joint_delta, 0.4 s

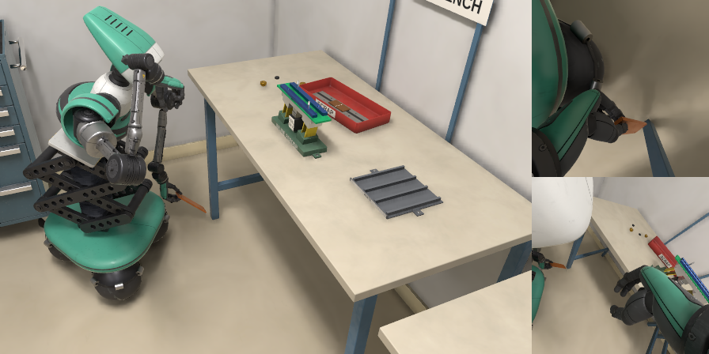R joints 106 45 -18 123 107 -111 19, 414 -149 962, 1 0 -100, 51 86 0, 25, tips 15 27 125, 24 66 126, 6 66 126, -10 40 66, -21 39 60. L joints 35 48 -98 82 160 45 142, 230 329 193, 71 41 -58, 49 30 82, 2, tips 14 -38 124, 16 -56 126, 4 -55 124, -12 -53 121, -28 -52 109. Torso joints 25. Base. Camera 959 -1578 1750, -12 80 -58, 99 16 2

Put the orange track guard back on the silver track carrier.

R500500500500500500500501t500499500i500499500m500499500r500500500l500500500 L496500502504496508504498t503473488i503520491m501506497r500501500l500500500 B500500500
